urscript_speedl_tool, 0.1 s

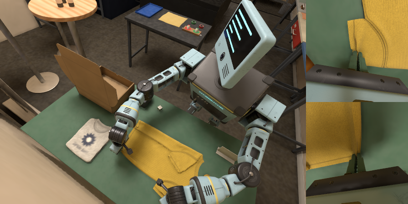R -105 885 277, -1 100 0, -49 -1 -87, 4. L 169 885 25, 0 100 0, 85 0 53, 4. Base. Camera 900, 8 81 58, 99 -10 0

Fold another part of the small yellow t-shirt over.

speedl(in_tool([-0.001, -0.009, -0.010, 0.00, 0.00, 0.00]), a=5) # right
rq_move(255) # right
speedl(in_tool([0.012, 0.030, -0.037, -0.02, 0.00, -0.16]), a=5) # left
rq_move(255) # left
set_base([0.000, 0.000, 0.00])
